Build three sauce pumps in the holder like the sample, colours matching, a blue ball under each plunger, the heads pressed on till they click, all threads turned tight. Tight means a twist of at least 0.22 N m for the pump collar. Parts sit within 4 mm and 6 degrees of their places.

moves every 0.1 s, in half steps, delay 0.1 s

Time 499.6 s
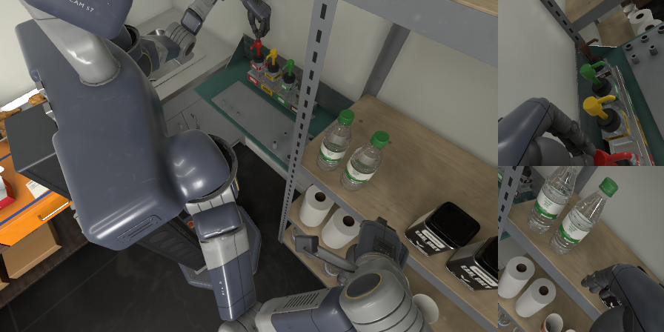C560 R539628273500600500558500581096t515488623i521606624m504606625r487607622l472604602e486639236 L495652483500600500414500552000t515459624i524450625m506450625r490458558l479460553e425631451

L498520499r500500502
L498522499
L496528500t501492498i499503499m500503499
L496534500t501489496i499505498m499504498r499500499l500500499
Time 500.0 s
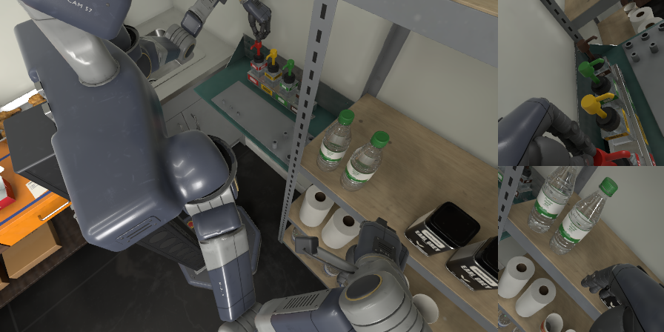C560 R539628272500600500558500581096t515488623i521606624m504606625r487607622l472604602e486639236 L495653482501600501414500551000t514459624i523451625m506450625r490458560l479460554e425632451

L497538501r499499497l500499498
hold
L497534501l500499498
L497526501
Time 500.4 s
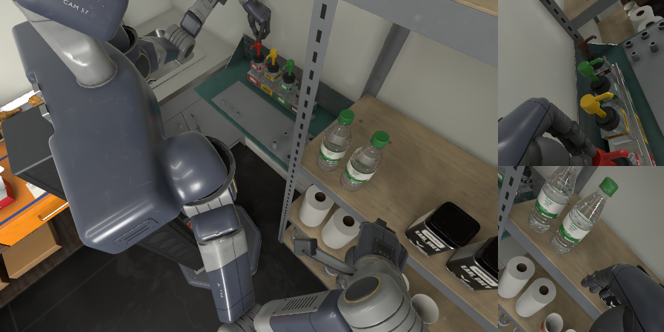C560 R539628272500600500558500581096t515488623i521606624m504606625r487607622l472604602e487639237 L495653482501600501414500551000t514458624i524452625m506450624r490457557l478459552e425632451

L497514501r500499498
L497498501
L497486501
L498478499
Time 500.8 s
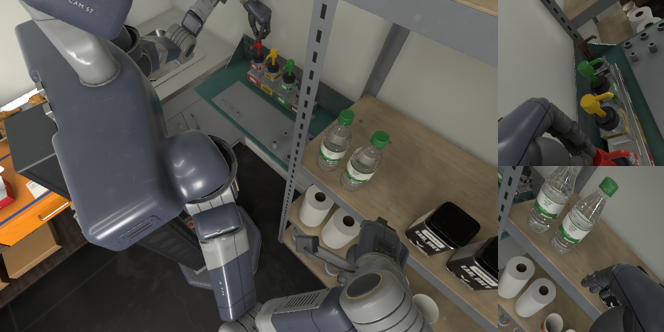C560 R540628273500600500558501581096t515488623i521606624m504606625r487607622l472604602e487639236 L496652483500600500414500552000t514458624i524452625m506450624r490457556l478458551e425632451

L495480496m500504498
L495488496
hold
hold
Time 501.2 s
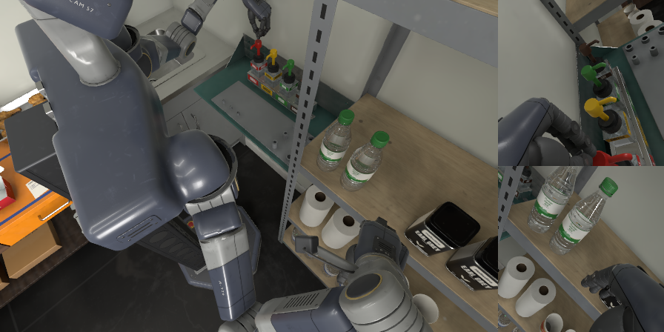C560 R539628272500600500558500581096t515488623i521606624m504606625r487607622l472604602e486639236 L495650482500600500414500551000t514458624i524451625m506450624r490457556l478458551e425631451

hold
Lt501493498i499502499m500502499r500500499l500499499
Lt501497499i499500500m500501500r500500501l501500500
L496498500r500501502l501501502
Lm500501500r500501503
